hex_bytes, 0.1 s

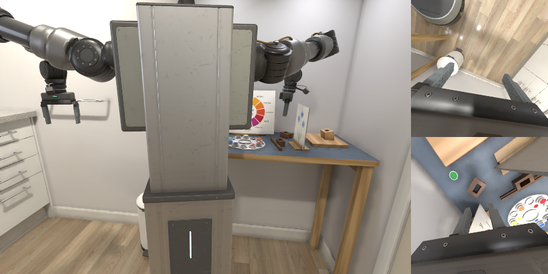R 449 209 1181, -7 100 2, -41 -1 -91, 38. L -612 196 894, 0 100 0, -100 0 -9, 110. Base. Camera 1170, 0 28 96, 100 0 0

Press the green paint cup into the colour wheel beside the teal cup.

8BB75B8A17FD82D804A81800800800800800800000800800800
